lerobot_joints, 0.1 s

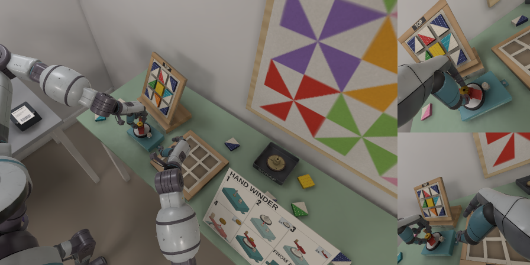R joints 87 41 -41 122 59 -61 82, 712 18 181, -3 82 -57, 100 3 0, 28, tips 21 24 153, 22 91 155, 9 54 92. L joints -13 122 47 127 65 -66 85, 686 260 103, 0 1 -100, -98 -20 0, 11, tips 21 -36 153, 23 -81 154, 9 -54 83. Torso joints 292. Base. Camera 474 -546 1099, 33 47 -81, 80 -60 -2
{"right_j1.pos": 87.0, "right_j2.pos": 41.0, "right_j3.pos": -40.6, "right_j4.pos": 122.4, "right_j5.pos": 59.3, "right_j6.pos": -60.9, "right_j7.pos": 82.4, "right_grip.pos": 23, "right_thumb_x.pos": 21.4, "right_thumb_y.pos": 24.5, "right_thumb_z.pos": 153.2, "right_index_x.pos": 22.0, "right_index_y.pos": 91.4, "right_index_z.pos": 154.9, "right_middle_x.pos": 8.8, "right_middle_y.pos": 54.1, "right_middle_z.pos": 92.3, "left_j1.pos": -12.7, "left_j2.pos": 122.5, "left_j3.pos": 47.1, "left_j4.pos": 126.9, "left_j5.pos": 65.0, "left_j6.pos": -65.6, "left_j7.pos": 84.8, "left_grip.pos": 9, "left_thumb_x.pos": 20.8, "left_thumb_y.pos": -36.4, "left_thumb_z.pos": 152.5, "left_index_x.pos": 23.1, "left_index_y.pos": -80.8, "left_index_z.pos": 154.4, "left_middle_x.pos": 8.6, "left_middle_y.pos": -54.0, "left_middle_z.pos": 82.7, "t1.pos": 292.0, "forward.pos": 0.0, "left.pos": 0.0, "turn_left.pos": 0.0}

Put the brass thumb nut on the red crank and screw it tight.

{"right_j1.pos": 86.9, "right_j2.pos": 41.0, "right_j3.pos": -40.6, "right_j4.pos": 122.4, "right_j5.pos": 59.3, "right_j6.pos": -60.8, "right_j7.pos": 82.3, "right_grip.pos": 23, "right_thumb_x.pos": 21.2, "right_thumb_y.pos": 24.6, "right_thumb_z.pos": 153.2, "right_index_x.pos": 22.0, "right_index_y.pos": 91.3, "right_index_z.pos": 154.8, "right_middle_x.pos": 8.8, "right_middle_y.pos": 54.0, "right_middle_z.pos": 91.9, "left_j1.pos": -6.3, "left_j2.pos": 120.4, "left_j3.pos": 38.8, "left_j4.pos": 125.6, "left_j5.pos": 69.5, "left_j6.pos": -49.3, "left_j7.pos": 63.8, "left_grip.pos": 0, "left_thumb_x.pos": 22.7, "left_thumb_y.pos": -51.3, "left_thumb_z.pos": 148.5, "left_index_x.pos": 25.2, "left_index_y.pos": -65.4, "left_index_z.pos": 150.3, "left_middle_x.pos": 8.6, "left_middle_y.pos": -54.0, "left_middle_z.pos": 79.3, "t1.pos": 292.7, "forward.pos": 0.0, "left.pos": 0.1, "turn_left.pos": 0.0}
